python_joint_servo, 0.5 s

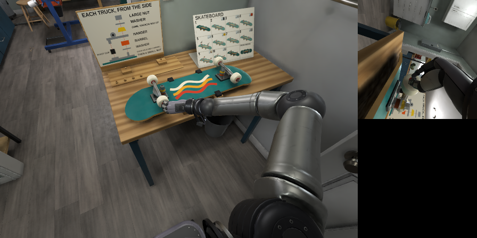R joints 102 60 42 92 52 -30 155, 586 -187 104, 86 17 -49, -5 97 24, 0, tips 13 29 103, 15 47 105, 6 36 61, -8 34 54. Torso joints 790. Base. Head -25 52. Camera 118 -34 636, 56 -26 -79, -42 -91 0
arm.servo_j([1.778, 1.054, 0.736, 1.605, 0.913, -0.518, 2.697])
arm.gripper.move(0.000)
arm.move_thumb(0.013, 0.029, 0.103)
arm.move_index(0.015, 0.047, 0.105)
arm.move_middle(0.006, 0.036, 0.061)
arm.move_ring(-0.008, 0.034, 0.054)
torso.move(0.790)
base.move(0.000, 0.000, 0.000)
head.move(-0.435, 0.906)

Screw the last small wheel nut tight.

arm.servo_j([1.847, 1.061, 0.719, 1.671, 0.880, -0.360, 2.634])
arm.gripper.move(0.014)
arm.move_thumb(0.012, 0.021, 0.104)
arm.move_index(0.012, 0.059, 0.105)
arm.move_middle(0.006, 0.037, 0.061)
arm.move_ring(-0.008, 0.034, 0.055)
